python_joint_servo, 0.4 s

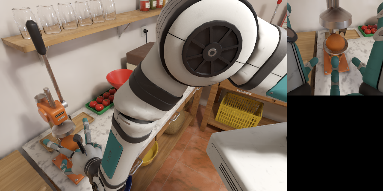R joints -80 60 102 -128 57 -51, 333 622 1086, 76 54 -36, 11 -65 -75, 102, tips 0 -118 127, 112 -36 129, 32 44 146, -2 3 136, -52 -17 147. Torso joints 938. Camera -75 423 1607, 80 -12 -59, -16 -99 -1
arm.servo_j([-1.401, 1.040, 1.780, -2.241, 0.986, -0.896])
arm.gripper.move(0.102)
arm.move_thumb(0.000, -0.118, 0.127)
arm.move_index(0.112, -0.036, 0.129)
arm.move_middle(0.032, 0.044, 0.146)
arm.move_ring(-0.002, 0.003, 0.136)
arm.move_little(-0.052, -0.017, 0.147)
torso.move(0.938)

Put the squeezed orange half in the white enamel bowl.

arm.gripper.move(0.108)
arm.move_thumb(0.000, -0.119, 0.127)
arm.move_index(0.112, -0.037, 0.129)
arm.move_ring(0.008, -0.011, 0.119)
arm.move_little(-0.053, -0.017, 0.146)
